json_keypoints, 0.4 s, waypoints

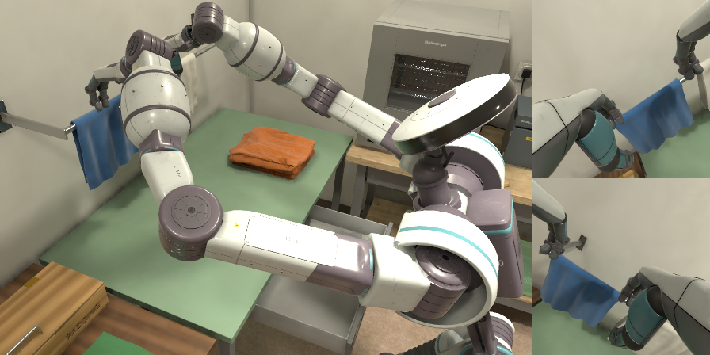R 940 -139 1388, 24 0 -97, 97 1 24, 56, tips 21 20 153, 30 96 154, 6 97 154. L 941 74 1384, 23 0 -97, -97 0 -23, 57, tips 21 -20 153, 30 -97 154, 6 -97 154. Base. Camera 101 908 1938, 34 -75 -57, -90 -43 1
{"right": {"points": [911.9, -138.7, 1504.4, 902.9, -139.2, 1378.8, 977.2, -138.2, 1396.8], "thumb": [21.4, 19.7, 152.8], "index": [29.5, 96.3, 154.4], "middle": [5.9, 96.9, 154.3]}, "left": {"points": [913.9, 74.6, 1500.9, 903.7, 74.3, 1375.3, 978.3, 74.0, 1392.6], "thumb": [21.4, -19.7, 153.1], "index": [30.1, -96.5, 154.3], "middle": [5.8, -96.8, 154.2]}, "base": [0.0, 0.0, 0.000]}

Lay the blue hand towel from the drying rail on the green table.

{"right": {"points": [1036.1, -118.8, 1491.4, 1026.6, -119.1, 1365.8, 1101.2, -118.3, 1383.5], "thumb": [21.5, 20.1, 152.8], "index": [29.5, 96.4, 154.4]}, "left": {"points": [1037.0, 92.5, 1488.3, 1026.0, 92.5, 1362.8, 1101.0, 92.6, 1379.8], "thumb": [21.5, -20.1, 153.1], "index": [30.1, -96.6, 154.3], "middle": [5.9, -96.9, 154.2]}, "base": [0.0, 0.0, 0.001]}
